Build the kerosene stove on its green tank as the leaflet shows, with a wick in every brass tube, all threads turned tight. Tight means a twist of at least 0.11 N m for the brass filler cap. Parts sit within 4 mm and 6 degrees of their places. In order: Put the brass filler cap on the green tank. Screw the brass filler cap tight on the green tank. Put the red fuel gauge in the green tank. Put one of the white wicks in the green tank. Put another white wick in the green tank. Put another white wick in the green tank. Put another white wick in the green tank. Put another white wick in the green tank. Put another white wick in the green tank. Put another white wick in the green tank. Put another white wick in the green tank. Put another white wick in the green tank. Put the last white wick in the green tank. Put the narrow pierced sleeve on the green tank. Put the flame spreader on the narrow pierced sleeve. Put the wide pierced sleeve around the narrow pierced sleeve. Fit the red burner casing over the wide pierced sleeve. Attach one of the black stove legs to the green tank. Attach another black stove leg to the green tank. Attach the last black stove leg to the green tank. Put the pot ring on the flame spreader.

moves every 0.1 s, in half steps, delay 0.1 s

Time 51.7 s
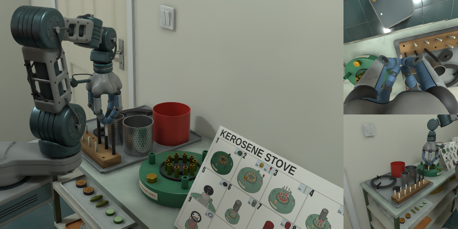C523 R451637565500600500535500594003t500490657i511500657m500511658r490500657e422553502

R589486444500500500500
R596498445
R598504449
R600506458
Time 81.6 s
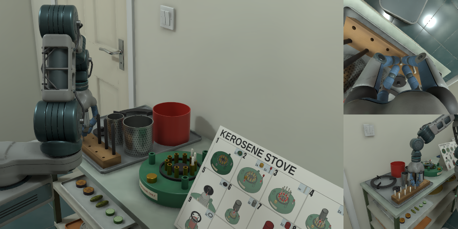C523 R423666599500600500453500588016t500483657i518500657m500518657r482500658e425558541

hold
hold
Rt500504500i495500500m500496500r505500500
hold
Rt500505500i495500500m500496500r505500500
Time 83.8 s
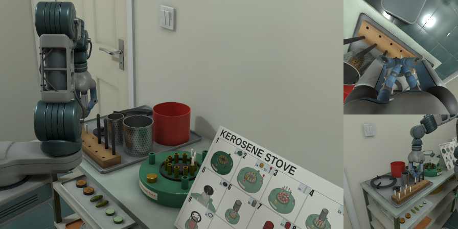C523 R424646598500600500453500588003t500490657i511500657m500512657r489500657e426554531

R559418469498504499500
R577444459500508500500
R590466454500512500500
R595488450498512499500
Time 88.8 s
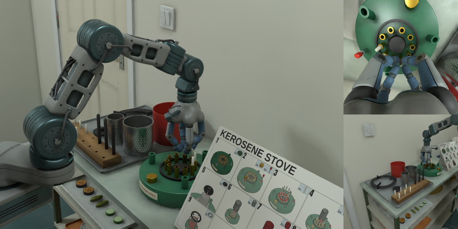C523 R513656551500600500483500599015t500483657i517500658m500517657r483500658e456563516

R497476501e494498491
R492452504
R469450522
R440464544
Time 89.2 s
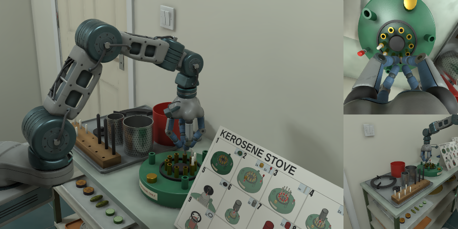C523 R513650551500600500483500599015t500483657i517500658m500517657r482500658e454563515

R421478558
R414488561
R413492563
R413492563
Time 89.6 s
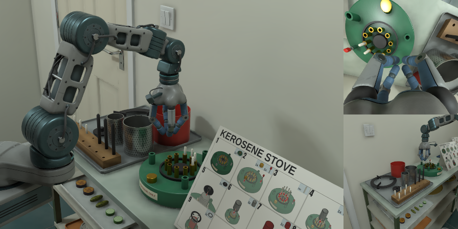C523 R498645562501600500483500599015t500483657i517500658m500517657r482500658e446558517

R412492562
R412492562
R413492563
R413492563
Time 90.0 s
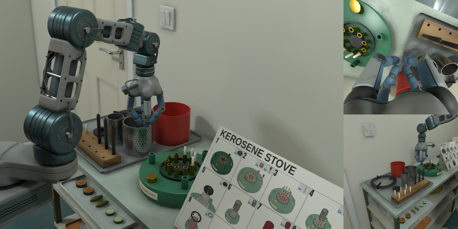C523 R479643575501600500483500599015t500483657i517500658m500517657r482500658e438555520

R413492563
R413492563
R412492562e484504528
R413492560
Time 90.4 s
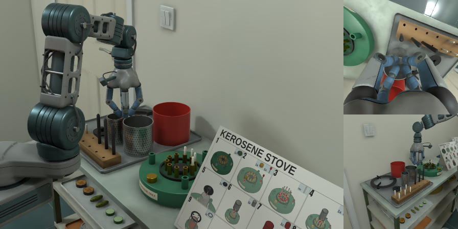C523 R460642589500600500483500599015t500483657i517500658m500517657r482500658e433554525

R414490561
R413492563
R412496564
R416504559
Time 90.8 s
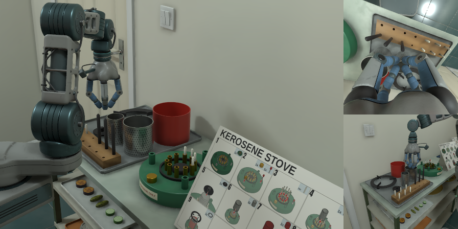C523 R439640603500600500483500599015t500483657i517500658m500517657r482500658e428555536

R427528553
R441554543
R465562525
R486556510
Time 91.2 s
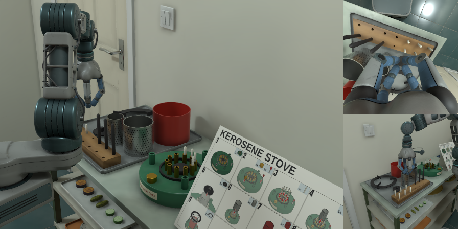C523 R425645613500600499483501599015t500483657i517500658m500517657r482500658e425557545

R497534501
hold
R500500500
hold
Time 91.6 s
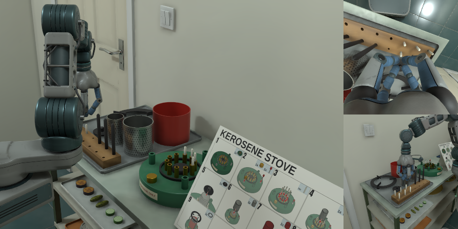C523 R423653614500600500483500599015t500483657i517500658m500517657r482500658e425559549

hold
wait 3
R500516500
R500536500
R500548500
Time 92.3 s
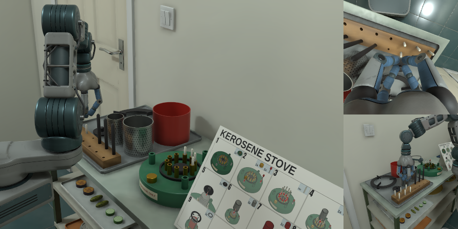C523 R423656614500600500483500599015t500483657i517500658m500517657r482500658e425559549

R500550500e502518516
R501544498
R501534498
R500518500
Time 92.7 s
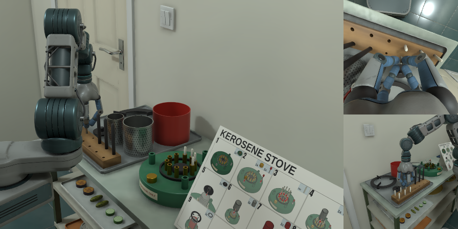C523 R423666614500600500483500599015t500483657i517500658m500517657r482500658e425563553

hold
hold
Rt500504500i495500500m500496500r506500500
hold
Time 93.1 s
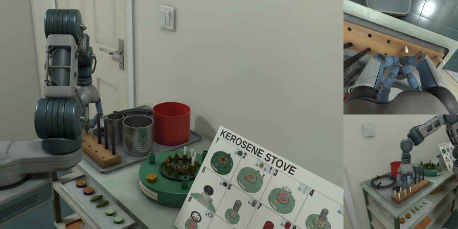C523 R423667614500600500483500599015t500483657i517500658m500517657r483500658e425563554

Rt500504501i495500500
Rt500505500i495500499m500496500r506500499
Rt500505500i494500500m500496501r506500500
Rt500506499i499500499m500495500r501500499
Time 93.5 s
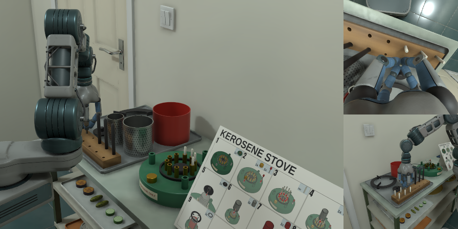C523 R423667614500600500483500599006t500488658i513500658m500513658r488500658e425563554

Rt500503498i495500497m500496497r505500497
Rt500506496i489500493m500490493r511500493
Rt500510493i483500490m500485490r517500490
Ri484500491
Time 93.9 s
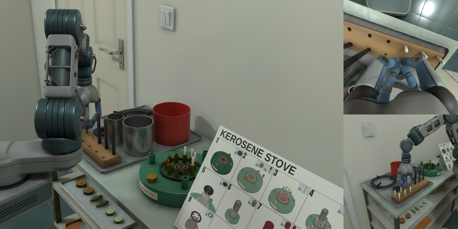C523 R423667614500600500483500599004t500489657i511500657m500512657r489500658e425563554

Rt500509495
Ri485500492
hold
hold
R500474500
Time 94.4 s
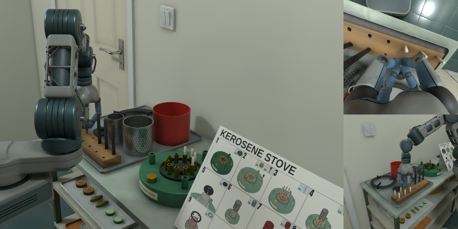C523 R423667614500600500483500599003t500490657i511500657m500512657r489500657e425563554

R500446500
R505420496
R514406490
R533406479498502499500
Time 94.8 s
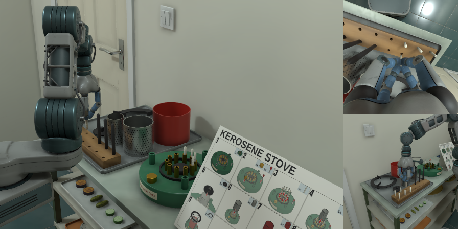C523 R424654614500600500483500599003t500490657i511500657m500512657r489500657e425560549

R552416465498504499500
R571438451500506500500
R583460442500508500500
R589478437498510499500
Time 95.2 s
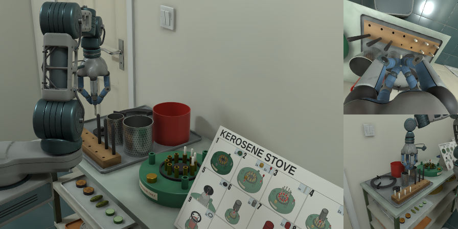C523 R436638606500600501486499599003t500490657i511500657m500512657r489500657e428555537

R589488437498510499500
R589492437500508500500
R589494434500508500500
R588494431498508499500
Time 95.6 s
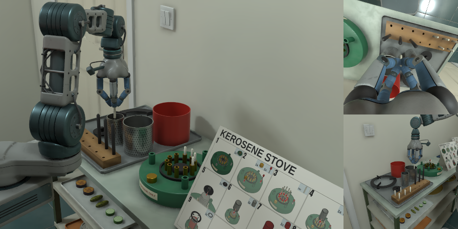C523 R455635592500600501493499600003t500490657i511500657m500512657r489500657e431554527

R587492430498508499500
R583492428500508500500
R583492425500508500500e517504463
R579492423498508499500e517506466
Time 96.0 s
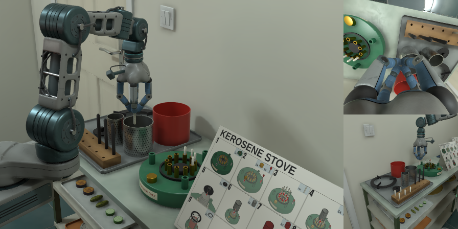C523 R476634575500600500499500600003t500490657i511500657m500512657r489500657e435554517

R576492421498508499500
R573492418500508500500
R572492416500510500500
R570492415498510499500
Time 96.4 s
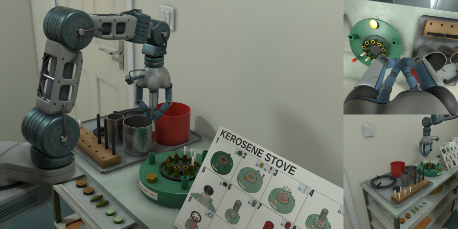C523 R490632559499600500504500600003t500490657i511500657m500512657r489500657e438555511

R568492415498508499500
R568492415501508498500
R568498415501508498500
R560522427498506499500
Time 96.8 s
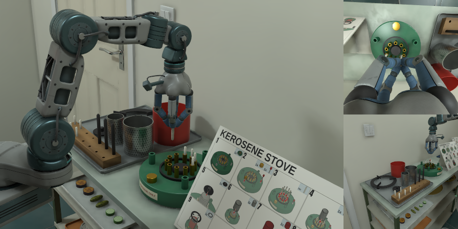C523 R507631538500600501512499599003t500490657i511500657m500512657r489500657e444556505

R547544443498506499500
R526554467
R509550487
R500530500
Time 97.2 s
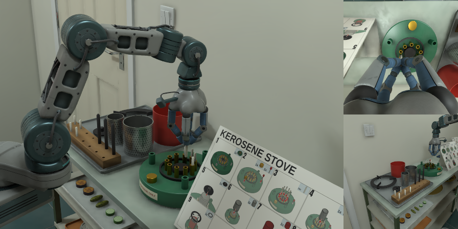C523 R513641530500600500514500599003t500490657i511500657m500512657r489500657e449558503

hold
hold
hold
hold
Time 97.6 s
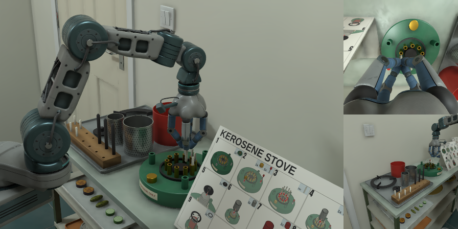C523 R513642530500600500514500599003t500490657i511500657m500512657r490500657e449558503

hold
R500500500
Rt500508496i485501491m500485491r515501491
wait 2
R500516500
R498534499
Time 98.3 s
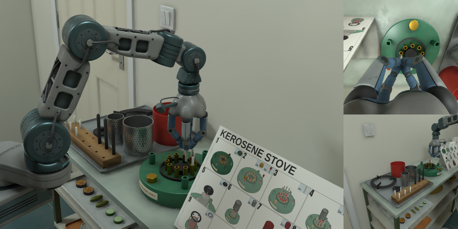C523 R513642530500600500514500599003t500490657i511500657m500511657r490500657e449558504

R498542499
R500542500e511512498
R500542500
R500540500
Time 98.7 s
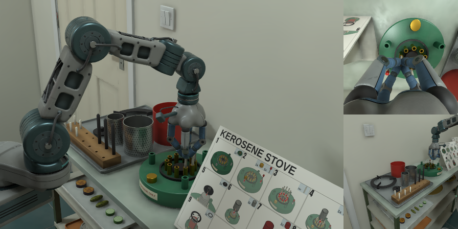C523 R513650530500600500514500599003t500490657i511500657m500511657r490500657e451560504

R500524500
hold
hold
R500500500
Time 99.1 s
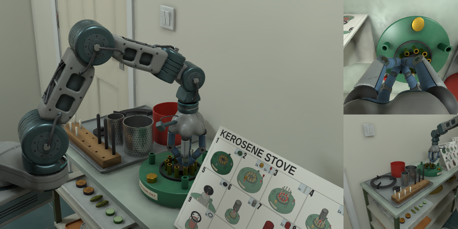C523 R513656530500600500514500599003t500490657i511500657m500511657r490500657e452561504

Rt500506497i489501494m500489494r511501494
Rt500502499i496500498m500496498r504500498
Rt500499500i501500500m500501500r499500500
Rt500497500i503500500m500503500r497500500
Rt500495500i505500500m500505500r495500500
hold
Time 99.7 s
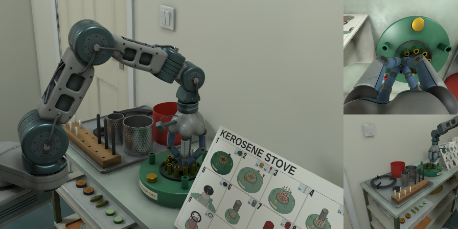C523 R513655530500600500514500599007t500488657i513500657m500513657r488500658e452561504

Rt500497500m500502500
Rt500498500r498500500
hold
Rm500501500r499500500
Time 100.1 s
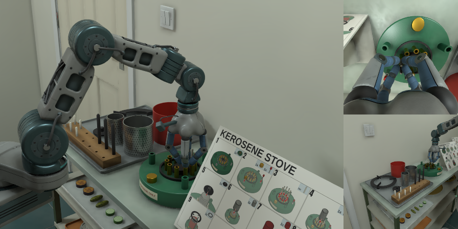C523 R513656530500600500514500599014t500483657i517500657m500517657r484500657e452561504

hold
hold
hold
hold
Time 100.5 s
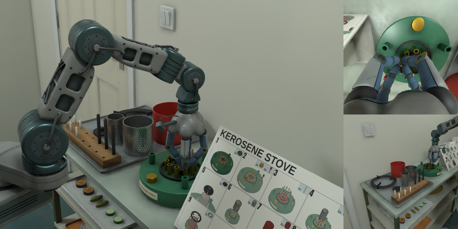C523 R513656530500600500514500599016t500483657i517500657m500517657r483500657e452561504

hold
hold
hold
hold
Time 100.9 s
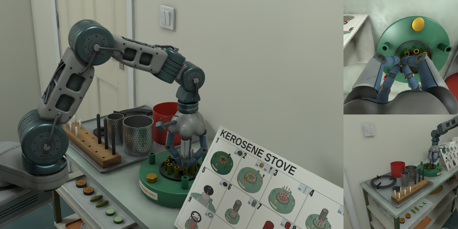C523 R513656530500600500514500599016t500483657i517500657m500517657r483500658e452561504

hold
hold
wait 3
R499474502
R495448504
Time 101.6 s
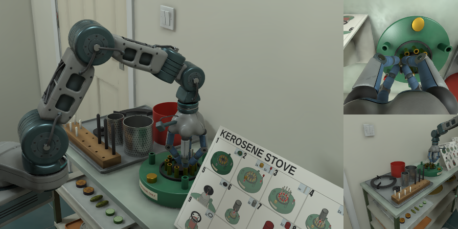C523 R513656530500600500514500599016t500483657i517500657m500517657r483500658e452561504

R475434520
R453436539
R432458556
R418482566
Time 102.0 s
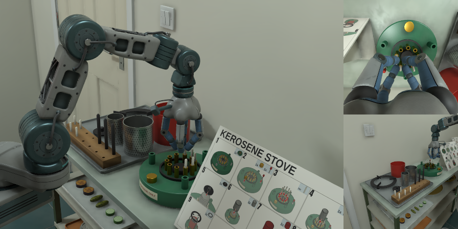C523 R508643534501600500514500599016t500483657i517500657m500517657r483500658e446558504

R413496570
R412498572
R411498571
R412496569
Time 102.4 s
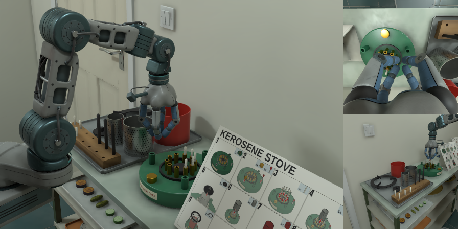C523 R488641551501600500514500599016t500483657i517500657m500518657r483500658e434554506

R413496570
R413498570
R413498570
R413496570
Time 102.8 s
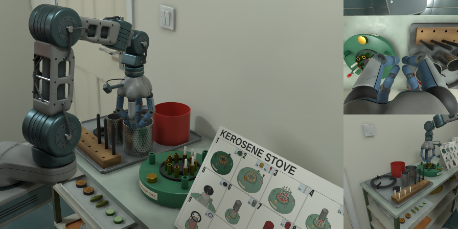C523 R469640566501600500514500599016t500483657i517500657m500518657r483500658e430552509

R413496570
R412498572
R412498572
R413496570
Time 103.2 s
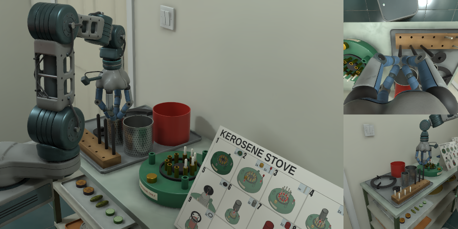C523 R452640579501600500514500599016t500483657i517500657m500518657r483500658e428552514

R412496569
R413498570
R413500570e492510559
R415506568
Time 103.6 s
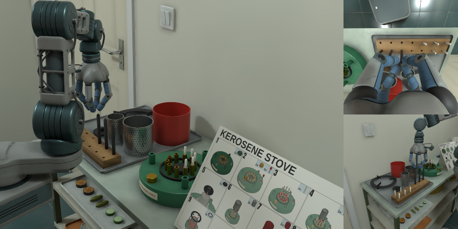C523 R431639596501600500514500599016t500483657i517500657m500518657r483500658e426553529

R425532556
R438556550
R463566531
R485558512
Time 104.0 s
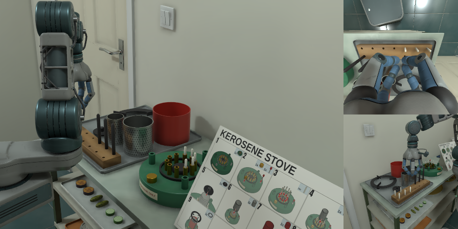C523 R417645607501600499514501599016t500483657i517500657m500518657r483500658e423555539

R499534502
R503512499
hold
hold
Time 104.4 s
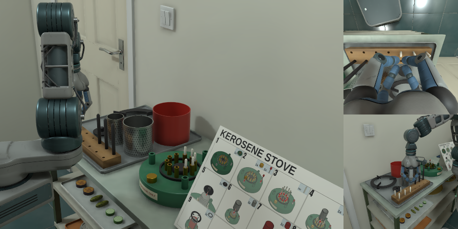C523 R415653608500600500514500599016t500483657i517500657m500518657r483500658e422557544

hold
R500500500
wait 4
R500516500
R500534500
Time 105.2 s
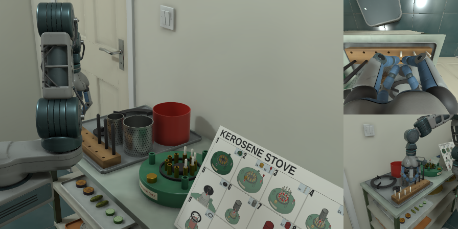C523 R415653608500600500514500599016t500483657i517500657m500518657r483500658e422557544

R500548500
R500550500
R500544500
R499534502
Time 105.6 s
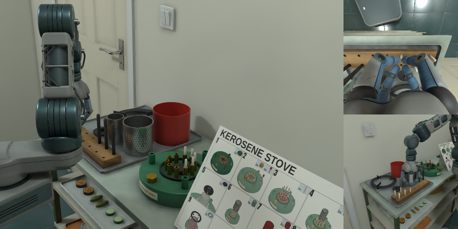C523 R415662608500600500514500599016t500483657i517500657m500518657r483500658e422559548

R500518500
hold
R500500500
hold
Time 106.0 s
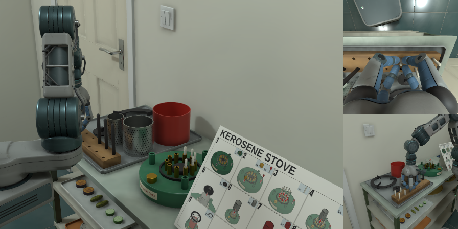C523 R415667608500600500514500599016t500483657i517500657m500518657r483500658e422560550

Rt500505500i495500500m500496500r505500500
hold
Rr505500500
Rt500505500i495500500m500496500r505500500
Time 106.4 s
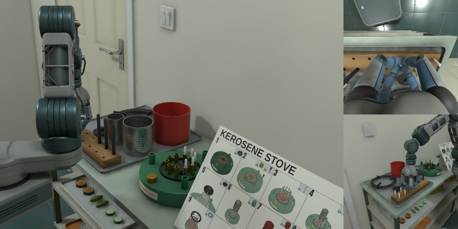C523 R415667608500600500514500599008t500487657i513500657m500514657r487500658e422560550

Rt500505500i495500500m500496501r505500500
Rt500503500i499500500r501500500
Rt500503498i495500497m500497498r505500497
Rt500506496i489500494m500491494r511500494
Rt500510493i484500490m500486490r517500490
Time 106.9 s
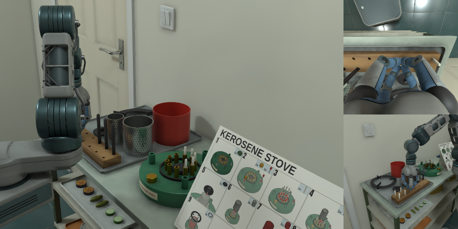C523 R415667609500600500514500599005t500489658i512500658m500513659r488500659e422560550

Ri484500491m500485491
Rt500509495
hold
Rt500508496
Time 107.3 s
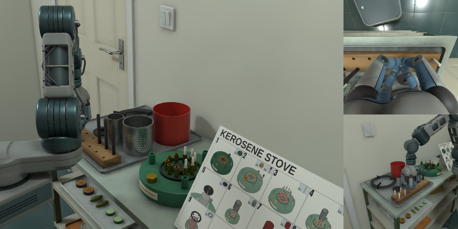C523 R415667608500600500514500599003t500490656i511500657m500512657r489500657e422560550

hold
hold
R500476500
R501448498
R501422498
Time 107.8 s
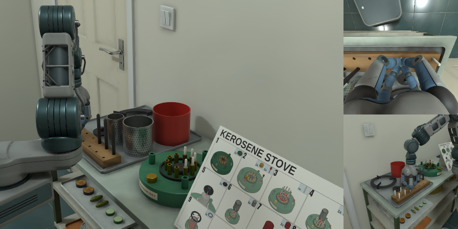C523 R415663609500600500514500599003t500490657i511500657m500512657r489500658e422558547

R504410493
R523418472500506500500
R545438446500512500500
R561462425497516501500
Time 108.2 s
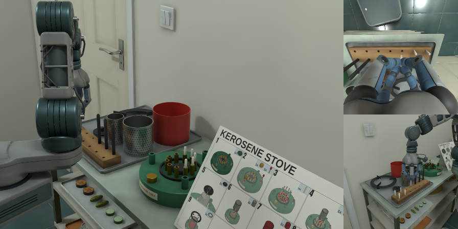C523 R419646604500600501517499599003t500490657i511500657m500512657r489500658e424554535

R567482420497516501500
R568490418498518499500
R570490415500518500500
R570490415500518500500
